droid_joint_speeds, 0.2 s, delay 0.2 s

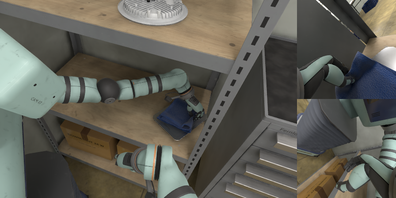R joints 102 60 -79 126 -91 57 101, 418 -21 154, 29 19 -94, -74 67 -9, 41, tips 12 13 104, 18 66 105, 3 66 106. L joints 82 17 2 34 72 -77 -44, 771 112 56, 15 -7 -99, -45 89 -13, 3, tips 15 -26 105, 18 -43 106, 7 -41 107. Torso joints 71. Camera 325 -264 752, 32 59 -74, 91 -42 6

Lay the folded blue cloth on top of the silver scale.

[0.00, 0.00, 0.00, 0.00, 0.00, 0.00, 0.00, 0.50, 0.000, 0.000, 0.000, 0.000, 0.000, 0.000, 0.000, 0.000, 0.000, 0.25, 0.06, 0.19, -0.64, 0.21, 0.05, -0.44, 1.00, 0.000, 0.000, 0.000, 0.000, 0.000, 0.000, 0.000, 0.000, 0.000, 0.000]
